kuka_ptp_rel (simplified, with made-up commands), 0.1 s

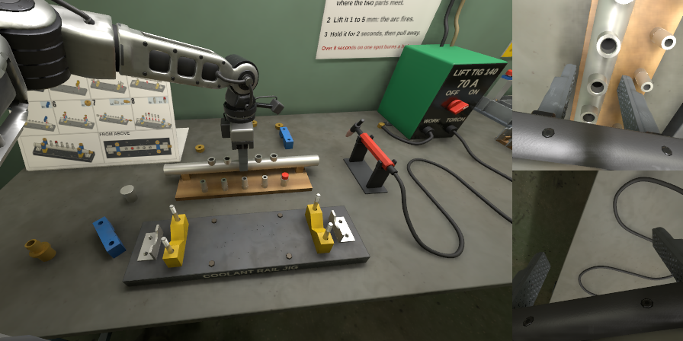R joints 127 73 -102 116 -75 105 -102, 362 -330 217, 8 -5 -100, 56 83 0, 110. L joints 109 27 -122 81 -69 71 -24, 517 156 58, 0 0 -100, -94 -34 0, 46. Torso joints 323. Base. Head 14 43. Camera 121 21 402, 71 18 -68, 25 -97 0

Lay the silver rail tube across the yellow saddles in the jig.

L: PTP_REL {A1 -0.70, A2 -0.06, A3 -0.19, A4 -0.08, A5 -0.44, A6 -0.64, A7 0.10}
